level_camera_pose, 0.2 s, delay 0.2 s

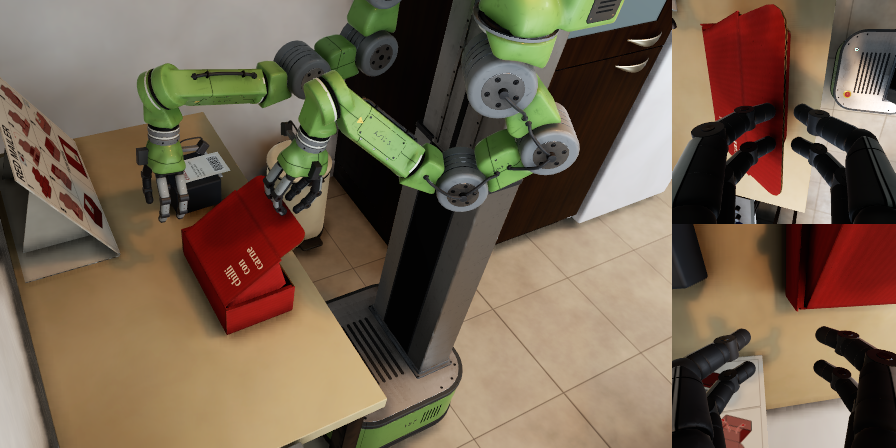R -254 929 959, -3 98 -22, 52 -18 -84, 60, tips 18 -38 146, 18 37 146, -18 38 146, -18 -38 147. L -5 866 930, -23 97 -4, 84 22 49, 16, tips 18 16 147, 18 -16 146, -18 -16 147, -18 15 146. Base. Camera 1062, 8 70 71, 99 -11 0
R437732490497598478552482416060t500500500i500500500m500500500r500500500 L499716483477597496584522549016t500500500i500500500m500500500r500500500 B500500500

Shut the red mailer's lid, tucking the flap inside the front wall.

R439738471531591471546459421060t500499500 L501721484478597497585521549017m500501500
